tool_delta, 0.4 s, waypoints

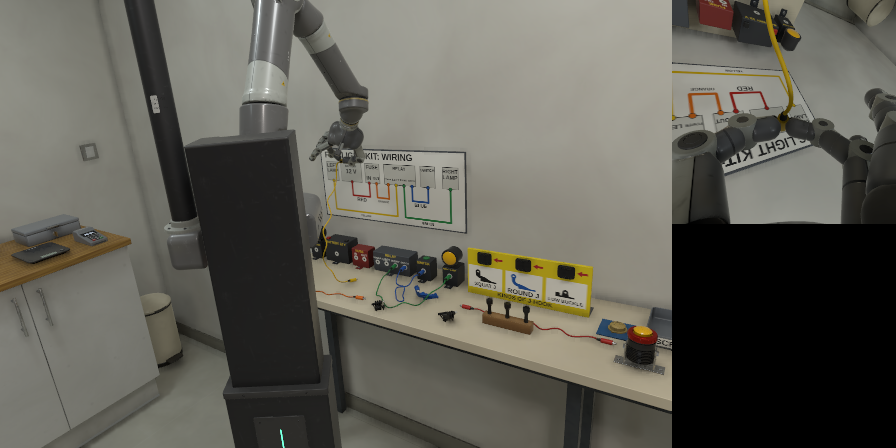R -12 308 1618, -19 74 64, -89 -41 21, 4, tips 0 -16 158, 30 94 177, 0 12 161, -30 93 177. Base. Camera 733, -3 31 95, 99 10 0

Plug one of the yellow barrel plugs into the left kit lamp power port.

R536569538494504492496t500509493i500499500m500488493r500499500 B500500500
